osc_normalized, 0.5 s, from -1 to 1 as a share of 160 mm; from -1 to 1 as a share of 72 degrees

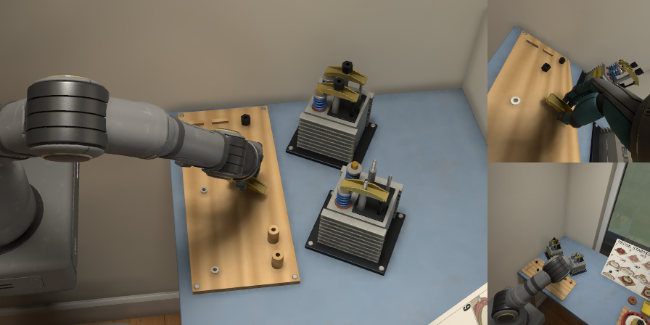R 460 97 39, 0 0 -100, 54 84 0, 13, tips 13 27 104, 20 53 105, 6 53 106. Base. Camera 355 -720 1071, 8 64 -77, 99 -12 0

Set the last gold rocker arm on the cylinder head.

[0.356, -0.153, 0.386, -0.001, -0.001, 0.013, 0.99, 0.000, 0.000, 0.000, 0.000, 0.000, 0.000, 0.000, 0.000, 0.000, 0.000, 0.000, 0.000]
